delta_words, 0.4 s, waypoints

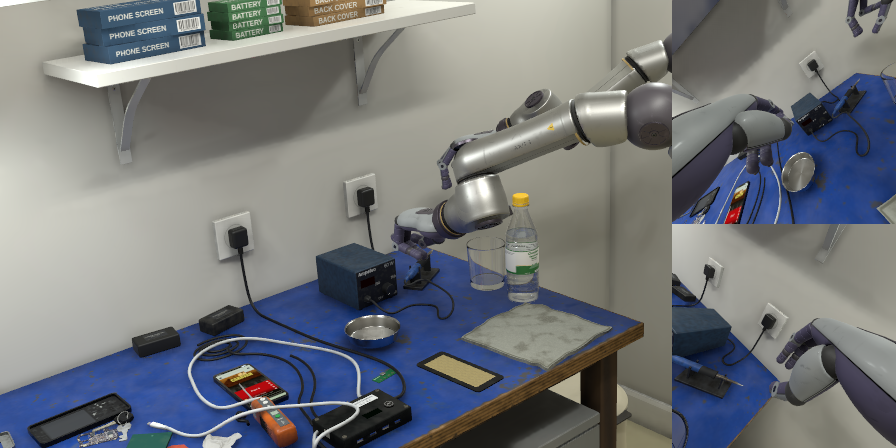R 209 604 1920, -35 93 4, -82 -33 47, 30, tips 17 28 137, 25 75 138, 6 75 138, -11 31 88. L 86 620 1537, -23 93 30, 55 38 -75, 0, tips 37 -88 106, 30 -128 131, 6 -30 92, -11 -26 84. Camera 780, -3 33 94, 100 9 0

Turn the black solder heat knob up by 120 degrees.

R up 1 tipnear 1 open 1t500500500i500501500m500500500r500499499 L left 5 down 15 away 15t500502498i500503502m500502492r500502492
